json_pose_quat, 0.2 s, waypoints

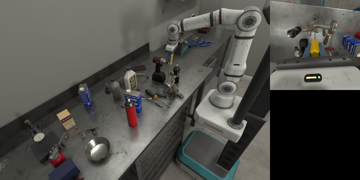R 438 102 313, 5 -1 -100, -19 98 -2, 25. Base. Camera -59 950 853, 56 -53 -64, -74 -67 -10
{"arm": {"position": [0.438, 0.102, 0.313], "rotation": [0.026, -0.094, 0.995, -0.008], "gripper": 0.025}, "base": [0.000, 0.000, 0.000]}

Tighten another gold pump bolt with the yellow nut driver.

{"arm": {"position": [0.436, 0.102, 0.313], "rotation": [0.036, 0.115, 0.993, -0.001], "gripper": 0.015}}
